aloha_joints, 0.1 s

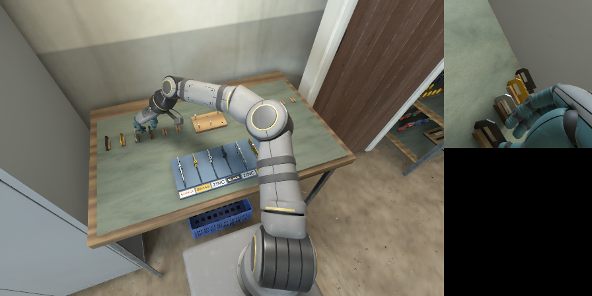R joints 25 65 65 71 -24 43 -77, 598 210 51, 30 7 -95, -1 100 7, 14, tips 12 26 105, 20 54 105, 6 52 105. Torso joints 508. Base. Camera 11 135 623, 58 -20 -79, -32 -95 0
[0.431, 1.132, 1.140, 1.245, -0.413, 0.752, -1.340, 0.17, 0.012, 0.026, 0.105, 0.020, 0.054, 0.105, 0.006, 0.052, 0.105, 0.508, 0.000, 0.000, 0.000]

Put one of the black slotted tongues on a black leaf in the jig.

[0.430, 1.147, 1.131, 1.251, -0.418, 0.735, -1.349, 0.08, 0.012, 0.031, 0.105, 0.020, 0.050, 0.105, 0.006, 0.048, 0.105, 0.508, 0.000, 0.000, 0.000]
